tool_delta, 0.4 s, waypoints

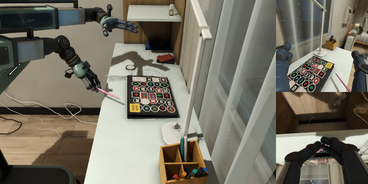R -187 552 831, 52 86 -2, 2 1 100, 0, tips 0 -9 145, 12 5 145, -12 9 147. L -71 323 945, 55 7 -83, -84 -2 -55, 126, tips 0 75 145, 12 -74 147, -12 -74 147. Camera 605, 1 57 82, 100 -1 0

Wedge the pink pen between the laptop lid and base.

R525522516500504442500t500504498i500499500m500495498
